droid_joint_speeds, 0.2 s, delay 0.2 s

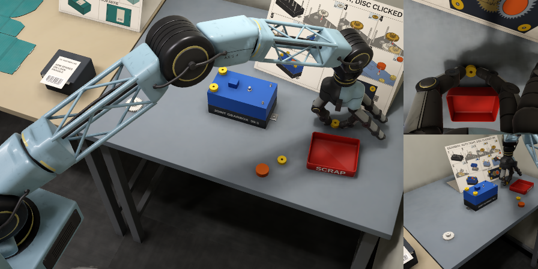R joints 35 66 -13 53 13 62 39, 744 -579 25, 0 0 -100, 9 -100 0, 19, tips 0 -22 176, 30 125 157, 0 20 177, -30 126 156. Torso joints 484. Base. Camera -259 -683 1291, 52 28 -80, 39 -92 -6

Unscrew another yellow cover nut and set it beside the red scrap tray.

[0.00, 0.00, 0.00, -0.01, 0.01, 0.01, 0.02, 0.97, 0.000, -0.009, 0.007, 0.000, 0.000, 0.000, 0.000, 0.013, 0.006, 0.000, 0.000, 0.000, 0.000, 0.000, 0.000, 0.00]
